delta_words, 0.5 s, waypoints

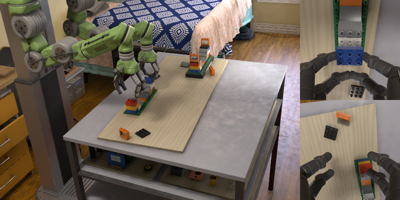R -136 743 1448, 0 100 0, -87 0 49, 66, tips 19 -41 147, 18 41 147, -18 40 146, -18 -41 146. L -64 839 1775, 0 100 0, -94 0 34, 40, tips 19 27 146, 18 -29 146, -18 -4 139, -18 5 139. Base. Camera 923, -3 48 88, 100 7 0

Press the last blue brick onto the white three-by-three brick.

R up 1 open 1t500500500i500500500m500500500r500501501 L down 4 near 1 close 14t500462481i500553470m500525484r500475484 B500500500
